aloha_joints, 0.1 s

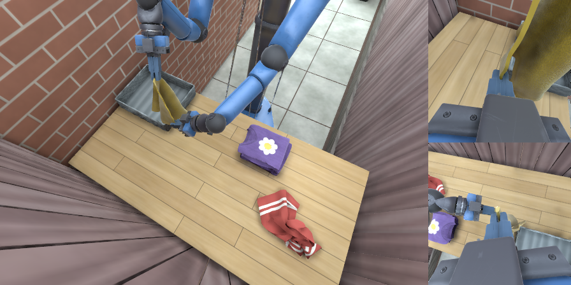R joints 0 27 119 16 -110 -14, 610 -162 461, 56 25 -79, 41 -91 0, 4. L joints -15 37 46 58 -66 -83, 652 -111 240, 14 -84 -53, -99 -16 0, 3. Torso joints 836. Base. Camera 926 264 977, -35 -23 -91, -50 87 -3
[-0.254, 0.648, 0.802, 1.011, -1.152, -1.449, 0.03, 0.007, 0.472, 2.078, 0.276, -1.921, -0.252, 0.04, 0.836, 0.000, 0.000, 0.000]

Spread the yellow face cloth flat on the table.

[-0.254, 0.650, 0.799, 1.012, -1.151, -1.450, 0.00, 0.008, 0.472, 2.077, 0.279, -1.921, -0.255, 0.00, 0.836, 0.000, 0.000, 0.000]
